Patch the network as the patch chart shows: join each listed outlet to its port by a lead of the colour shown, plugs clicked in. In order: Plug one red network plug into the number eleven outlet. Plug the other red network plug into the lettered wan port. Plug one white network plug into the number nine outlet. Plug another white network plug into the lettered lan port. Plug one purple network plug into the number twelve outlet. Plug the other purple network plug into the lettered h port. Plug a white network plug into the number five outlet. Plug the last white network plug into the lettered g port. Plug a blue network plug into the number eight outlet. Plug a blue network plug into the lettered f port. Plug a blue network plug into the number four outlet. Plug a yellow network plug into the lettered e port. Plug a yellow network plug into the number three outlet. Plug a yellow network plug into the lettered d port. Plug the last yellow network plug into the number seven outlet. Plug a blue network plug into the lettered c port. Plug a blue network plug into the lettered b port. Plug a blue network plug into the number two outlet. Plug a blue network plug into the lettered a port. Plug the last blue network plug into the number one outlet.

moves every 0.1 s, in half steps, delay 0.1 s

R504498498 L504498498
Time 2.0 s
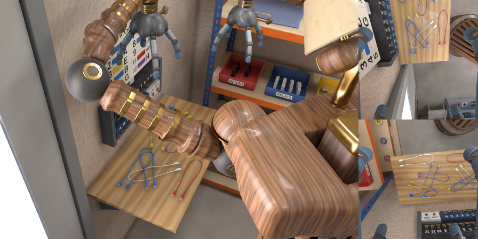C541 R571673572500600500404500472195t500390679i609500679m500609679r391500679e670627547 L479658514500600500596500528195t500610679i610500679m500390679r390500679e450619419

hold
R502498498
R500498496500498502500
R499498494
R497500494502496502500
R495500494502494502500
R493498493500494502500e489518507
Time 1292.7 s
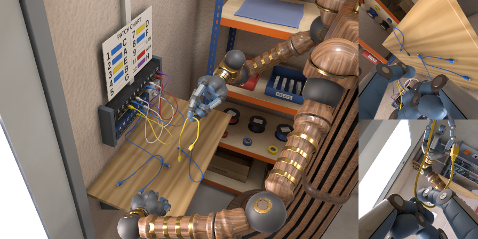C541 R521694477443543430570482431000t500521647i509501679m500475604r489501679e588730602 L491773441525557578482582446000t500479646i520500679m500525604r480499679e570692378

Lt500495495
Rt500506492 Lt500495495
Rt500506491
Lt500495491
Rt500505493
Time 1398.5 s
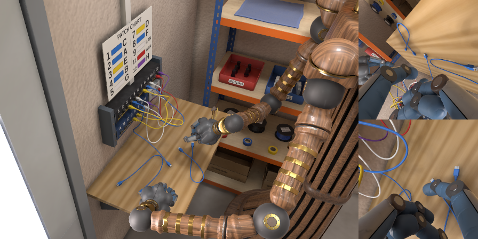C541 R527779537443572541547569445000t500521648i525500679m500475604r475500679e631759584 L499779457526552581484586451000t500479646i515500679m500525604r486500679e582719388

R484540522478502474500 Lt500495496
R482532520475500472500 Lt500495495
R481530518475498472500 Lt500495492
R481528516478496474500t500505492
R485524513482498478500 Lt500495492
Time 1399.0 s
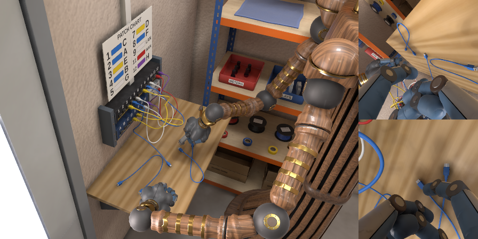C541 R522791542466591525560542432000t500521650i525500679m500476605r475500679e625757587 L499779457526552581484586451000t500479648i515500679m500524605r486500679e582719388

R487518513484498481500e464482521
R493514509489498485500e470484521
R495510508491498491500 Lt500495495
Rt500505495
R500500504498500498500t500505496 Lt500495495
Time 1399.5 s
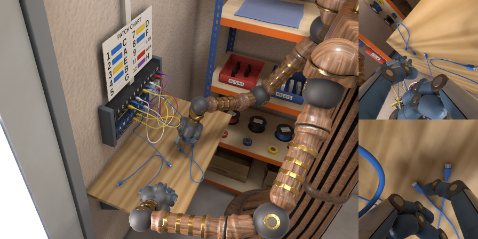C541 R520796544480597513567523429000t500521648i525500679m500475604r475500679e618753592 L499779457526552581484586451000t500479646i515500679m500525604r486500679e582719388

Lt500495496
Lt500495495
Rm500499507 Lt500495492
R500506500t500506492
R498518498502502496500 Lt500495492
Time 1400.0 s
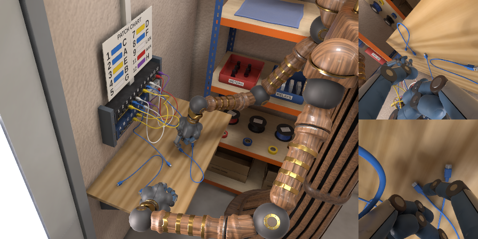C541 R519797544482598511567521429000t500521650i525500679m500476605r475500679e617753592 L499779457526552581484586451000t500479648i515500679m500524605r486500679e582719388

R496528496501502494500m500499506
R494536497501502492500t500505493
R496534498501502494500t500505494 Lt500495495
R496524500
R500514500500500498500t500505495 Lt500495495
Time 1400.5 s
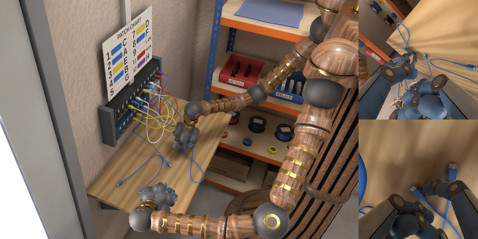C541 R517805543487598513567518428000t500521649i525500679m500475604r475500679e613751591 L499779457526552581484586451000t500479646i515500679m500525604r486500679e582719388

R502508502 Lt500495496
Lt500495495
Lt500495492
Rt500505492
Ri501500500 Lt500495492
Ri494500500r508500500
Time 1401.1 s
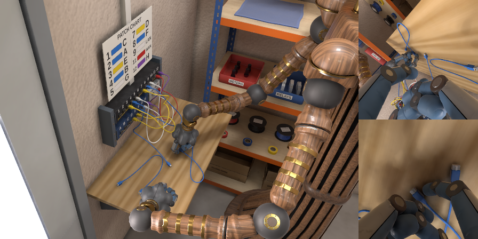C541 R517808543488598513567518428000t500521648i524500679m500476605r476500679e613751590 L499779457526552581484586451000t500479646i515500679m500524604r486500679e582719388

Rt500505494i492500500
Ri493500500r506500500 Lt500495495
Rt500505495i499500501r499500501
Ri498500500r503500500 Lt500495495
Lt500495496
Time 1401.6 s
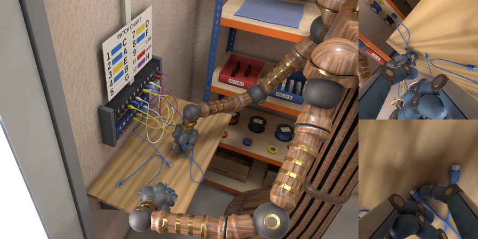C541 R517808543488598513567518428000t500521648i518500679m500476605r482500679e613751590 L499779457526552581484586451000t500479647i515500679m500525604r486500679e582719388

Rt500505491 Lt500495495
Rt500505492 Lt500495492
Rt500505492i501500500r499500500
Lt500495492
Ri502500500r498500501
hold
Lt500495495
Rt500505496i500500501
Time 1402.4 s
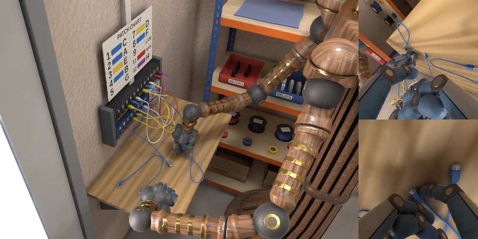C541 R517808543488598513567518428000t500521646i518500679m500475604r484500679e613751590 L499779457526552581484586451000t500479646i515500679m500525604r486500679e582719388

R502496502t500505496i499500500 Lt500495495
R502492502 Lt500495496
R502482502t500505492 Lt500495495
R502472500 Lt500495492
R502466500t500505492
R502462502 Lt500495492
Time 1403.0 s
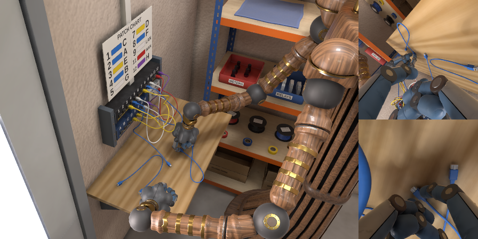C541 R517804543488598513567518428000t500521646i517500679m500476605r483500680e612751591 L499779457526552581484586451000t500479648i515500679m500524605r486500679e582719388

R502468502t500505494
R500478502t500505495
R502488502t500505495 Lt500495495
Rt500505495
Rt500505496 Lt500495495
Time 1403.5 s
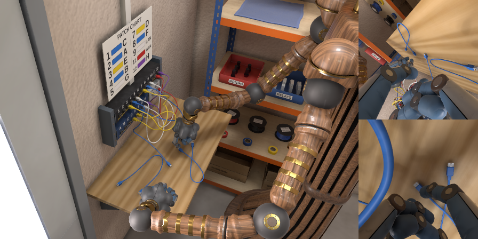C541 R517797543488598513567518428000t500521647i517500679m500475604r483500680e611750591 L499779457526552581484586451000t500479646i515500679m500525604r486500679e582719388

Rt500505495 Lt500495496
Rt500505492 Lt500495495
Rt500505492i505500500r494500500 Lt500494492
Rt500505492 Lt500495492
Rr495500499 Lt500495492
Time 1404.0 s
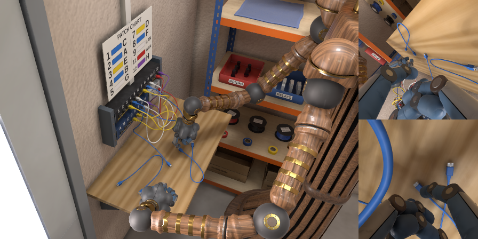C541 R517797543488598513567518428000t500521646i518500679m500476605r482500680e611750591 L499779457526552581484586451000t500479648i515500679m500524605r486500679e582719388

Rr498500499
Rt500505495
Lt500495494
Rt500505495 Lt500495495
Rt500505496 Lt500495495
Lt500495496
Rt500505495 Lt500495495
Lt500494492
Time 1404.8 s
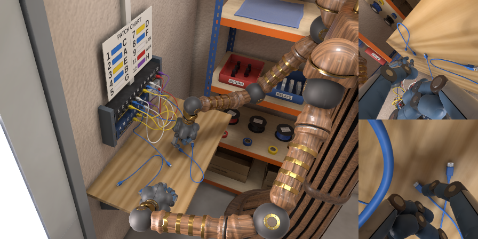C541 R517797543488598513567518428000t500521650i522500679m500476605r478500679e611750591 L499779457526552581484586451000t500479648i515500679m500524605r486500679e582719388

Rt500505491 Lt500495492
Rt500505492 Lt500495492
Rt500505492
R502506502
R502516502 Lt500495494
R502528502t500505494 Lt500495495
R502534502t500505495 Lt500495495
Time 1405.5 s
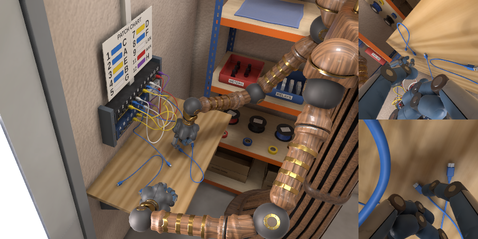C541 R517799543488598513567518428000t500521647i522500679m500476604r478500679e611750591 L499779457526552581484586451000t500479646i515500679m500525604r486500679e582719388

R502530500498500502500 Lt500495496
R502522500t500505496 Lt500495495
R502514502 Lt500494492
R504508502500500500500t500505495 Lt500495492
R502504502t500505492 Lt500495492
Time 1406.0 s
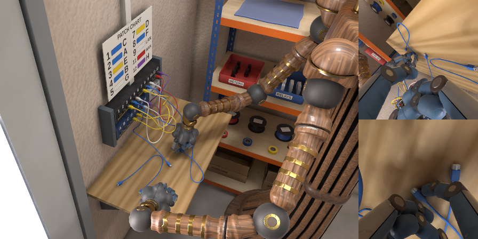C541 R517807543488598513567518428000t500521649i522500679m500476605r477500679e613751591 L499779457526552581484586451000t500479648i515500679m500524605r486500679e582719388

R502500500
Rt500505492
Lt500495494
Ri492500500r508500500 Lt500495495
Lt500495496
Rt500505495i492500499 Lt500495496
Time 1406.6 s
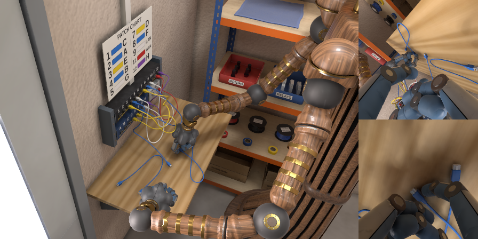C541 R517807543488598513567518428000t500521647i522500679m500476605r478500679e613751590 L499779457526552581484586451000t500479646i515500679m500525604r486500679e582719388

Rt500505496i492500499r508500499
Rt500505496i492500499r508500499 Lt500494492
Lt500495492
Rt500505492i492500499r508501499 Lt500495492
R502502502i490501496r508501498
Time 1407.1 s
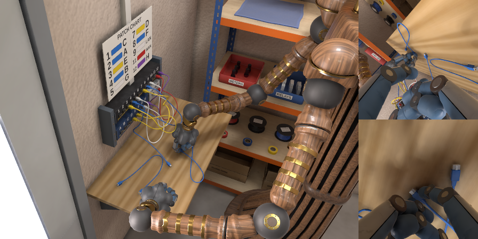C541 R517807543488598513567518428000t500521649i514500681m500476605r485500681e613751590 L499779457526552581484586451000t500479647i515500679m500524605r486500679e582719388

Rt500505492i486501494r510501497
Rt500505493i486501492r515501492
Ri487500493 Lt500495495
Rt500505494i489500493r513501492 Lt500495495
Lt500495496
Lt500495495
R504500502 Lt500494492
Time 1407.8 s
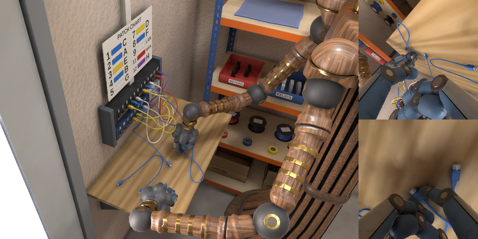C541 R517807543488598513567518428000t500521647i514500681m500475604r486500681e613751590 L499779457526552581484586451000t500479648i515500679m500524605r486500679e582719388

R504498502 Lt500495492
R504492502502500502500 Lt500495492
R504484500502500504500 Lt500495493
R504478498505500508500
R506474497509500509500 Lt500495494
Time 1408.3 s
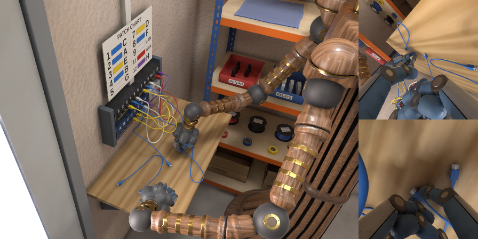C541 R517805543486598514567519428000t500521646i514501681m500476605r486501681e613751590 L499779457526552581484586451000t500479646i515500679m500524604r486500679e582720388

R508468497511500513500 Lt500495495
R506466497512498517500 Lt500495495
R508466495514498517500 Lt500495496
R510466495516498517500 Lt500495495
R510468495516498517500 Lt500495492
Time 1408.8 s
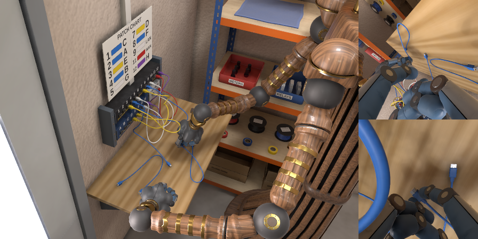C541 R518796542472593525563537432000t500521647i514501681m500475604r486501681e617753590 L499779457526552581484586451000t500479648i515500679m500524605r486500679e582719388

R510470495514500519500
R509468493514500519500 Lt500495492
R511468493516498517500
R511470493516498517500
R509470493516498519500 Lt500495495
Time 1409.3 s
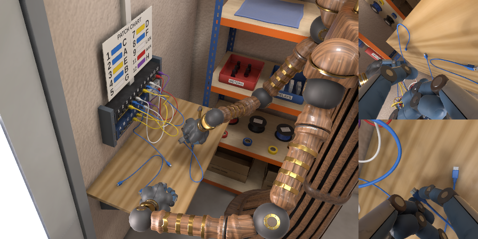C541 R520787541457583536556556439000t500521646i514501681m500476605r486501681e620755588 L499779457526552581484586451000t500479646i515500679m500525604r486500679e582719388

R509472493516498517500
R512474495513498515500 Lt500495495
R510476495511498513500 Lt500495496
R508480495509498511500 Lt500495495
R506484497507500509500 Lt500495492
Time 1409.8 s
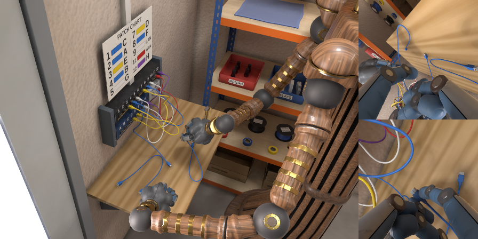C541 R521780539446572544549570448000t500521647i514501681m500475604r486501681e622756587 L499779457526552581484586451000t500479648i515500679m500524605r486500679e582719388

R504490500507500507500
R502494500 Lt500495492
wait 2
Lt500495495
hold
R504498502 Lt500495495
R504494500500498502500 Lt500495496
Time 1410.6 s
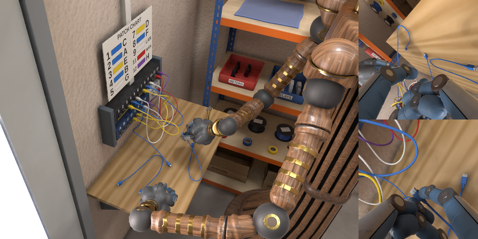C541 R521778538442567547546574451000t500521647i514501681m500476605r486501681e622756587 L499779457526552581484586451000t500479647i515500679m500525604r486500679e582719388

R504488496502498504500 Lt500495495
R505482492505496508500 Lt500495492
R507478489507494509500
R507470487509492511500 Lt500495492
R507464483511492515500e497498494
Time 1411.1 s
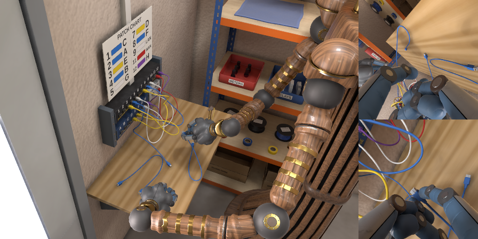C541 R522774537438562547543578455000t500521646i514501681m500476605r486501681e623756587 L499779457526552581484586451000t500479646i515500679m500524605r486500679e582719388

R508458479514490517500e509504485
R510452475516488519500e509504487 Lt500495495
R510448473516488521500e515506487
R508446473516486523500e519508484 Lt500495495
R506446473516488523500e507504493 Lt500495496
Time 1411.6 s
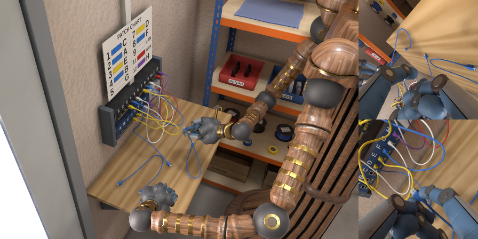C541 R523761530424545547534589470000t500521647i514501681m500476605r486501681e626757585 L499779457526552581484586451000t500479647i515500679m500525604r486500679e582719388

R504444474514488521500e490496501 Lt500495495
R502444474512488519500e478492506 Lt500494492
R498444478512490517500 Lt500495492
R496442478509490513500 Lt500495492
R496440476507490511500
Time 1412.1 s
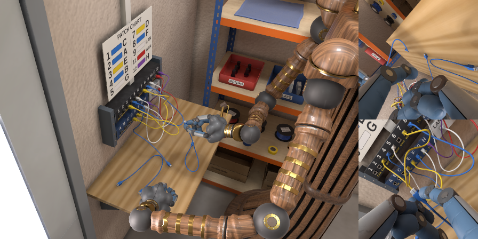C541 R523747523413526543521596483000t500521647i514501681m500476605r486501681e624757585 L499779457526552581484586451000t500479647i515500679m500524605r486500679e582720388

R494442476507492509500
R490442479505492508500 Lt500495494
R488442481503494508500 Lt500495495
R486440481503494506500 Lt500495495
R488440481503494506500 Lt500495496
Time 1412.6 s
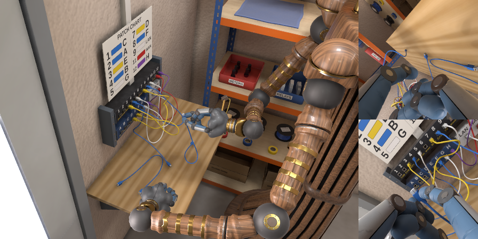C541 R520731516408516537513599491000t500521647i514501681m500476605r486501681e614752584 L499779457526552581484586451000t500479647i515500679m500525604r486500679e582719388

R488440481503494506500 Lt500495495
R488440479503492506500 Lt500494492
R486438481503492506500 Lt500495492
R488440481503494506500 Lt500495492
R488440481503494506500
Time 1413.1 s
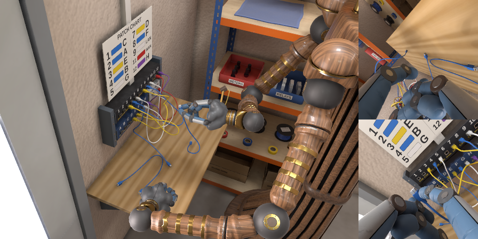C541 R515712509406510531508599494000t500521646i514501681m500476605r486501681e603746581 L499779457526552581484586451000t500479647i515500679m500524605r486500679e582720388

R488440479503494506500
R488440481504494504500 Lt500495494
R488442481502492504500 Lt500495495
R488444483503494506500e463468493 Lt500495495
R493450485503494506500e467468493 Lt500495496
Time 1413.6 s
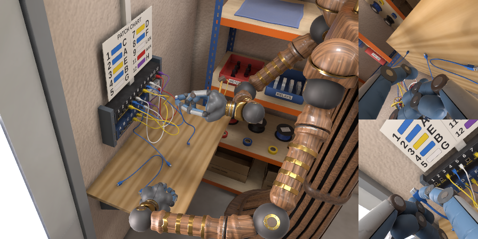C541 R510696503404505526505600497000t500521647i514501681m500476605r486501681e593738577 L499779457526552581484586451000t500479647i515500679m500525604r486500679e582720388

R493456487502494504500 Lt500495495
R495464488500496504500 Lt500494492
R497470490500496504500 Lt500495492
R497476494 Lt500495492
R500482496
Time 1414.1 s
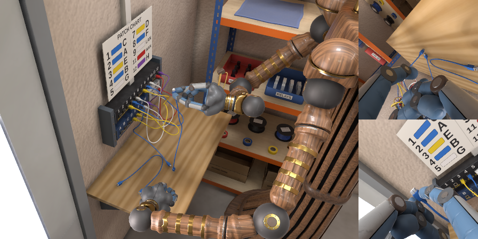C541 R508685499403501522501600499000t500521646i514501681m500476605r486501681e586731576 L499779457526552581484586451000t500479647i515500679m500524605r486500679e582719388

R502490498
Lt500495494
Lt500495495
Lt500495496
Lt500495496
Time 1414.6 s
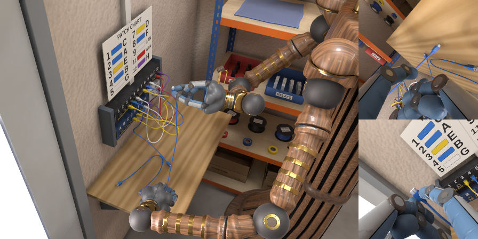C541 R507683498402501522501600499000t500521647i514501681m500476605r486501681e585730575 L499779457526552581484586451000t500479647i515500679m500525604r486500679e582719388

hold
Lt500494491
Lt500495492
Lt500495492
hold
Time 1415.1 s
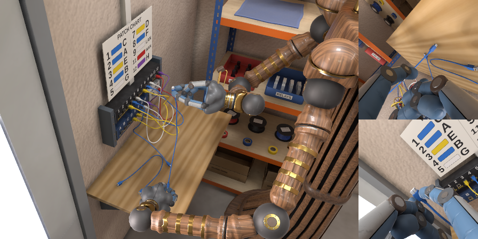C541 R507683498402501522501600499000t500521646i514501681m500476605r486501681e585730575 L499779457526552581484586451000t500479646i515500679m500524605r486500679e582719388

hold
Lt500495494
Lt500495495
Lt500495495
Lt500495496
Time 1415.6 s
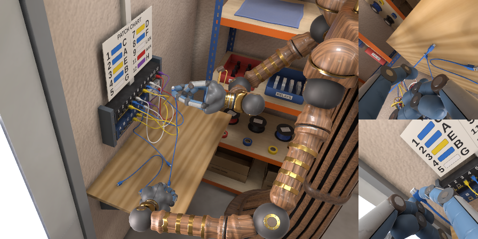C541 R507683498402501522501600499000t500521647i514501681m500476605r486501681e585730575 L499779457526552581484586451000t500479647i515500679m500525604r486500679e582719388

Lt500495495
Lt500494492
Lt500495492
Lt500495492
hold
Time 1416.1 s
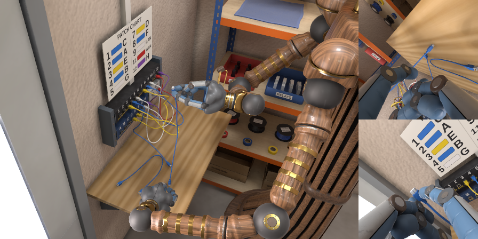C541 R507683498402501522501600499000t500521646i514501681m500476605r486501681e585730575 L499779457526552581484586451000t500479647i515500679m500524605r486500679e582719388

hold
Lt500495494
Lt500495495
Lt500495495
Lt500495496
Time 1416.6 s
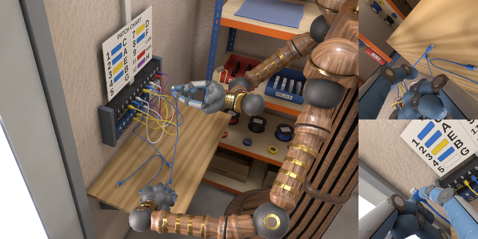C541 R507683498402501522501600499000t500521647i514501681m500476605r486501681e585730575 L499779457526552581484586451000t500479647i515500679m500525604r486500679e582719388

Lt500495495
Lt500494492
L503502506t500495492
L505510514498498500500t500495492
L506520526496498500500
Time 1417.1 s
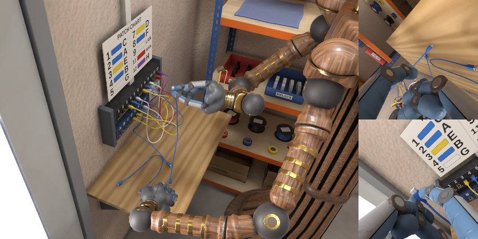C541 R507683498402501522501600499000t500521647i514501681m500476605r486501681e585730575 L499779457526552581484586451000t500479647i515500679m500524605r486500679e582719388

L507526536496498500500e502522518
L510536545494496503500t500495494e504526520
L511544553492496503500t500495495e504524520
L511546555492496503500t500495496
L511546555494496503500t500495496
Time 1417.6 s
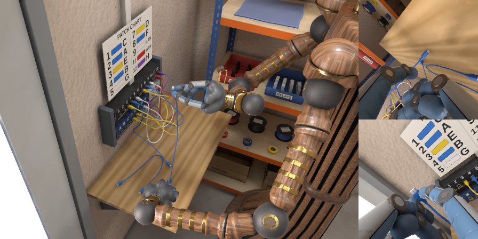C541 R507683498402501522501600499000t500521647i514501681m500476605r486501681e585730575 L501788468524556579485583446000t500479647i515500679m500525604r486500679e584725392

L510540549494496501500
L508534541494496501500t500494491
L507526532494496503500t500495492
L506516522t500495492
L505508512
